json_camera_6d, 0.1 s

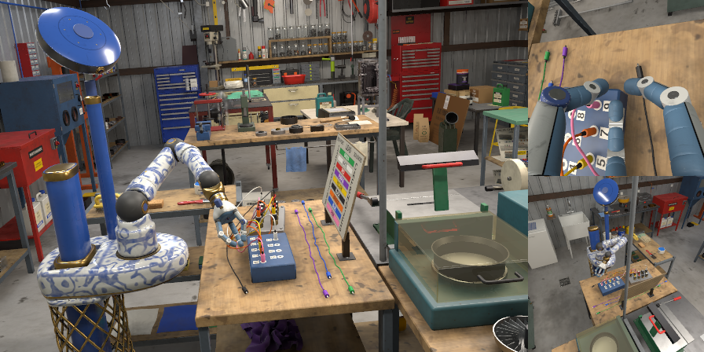R -82 213 1606, 44 78 -45, -68 61 40, 21, tips 0 -18 147, 16 10 146, -16 9 146. Base. Camera 1685, -7 -96 -27
{"arm": {"position": [-0.082, 0.213, 1.606], "rotation": [-0.584, -0.129, -0.801, -0.682, 0.613, 0.398], "gripper": 0.021, "thumb": [0.000, -0.018, 0.147], "index": [0.016, 0.010, 0.146], "middle": [-0.016, 0.009, 0.146]}, "base": [0.000, 0.000, 0.000]}

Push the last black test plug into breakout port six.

{"arm": {"position": [-0.094, 0.249, 1.608], "rotation": [-0.746, 0.050, -0.664, -0.503, 0.611, 0.611], "gripper": 0.020, "thumb": [0.000, -0.018, 0.147], "index": [0.016, 0.009, 0.146], "middle": [-0.016, 0.009, 0.146]}, "base": [0.000, 0.000, 0.000]}
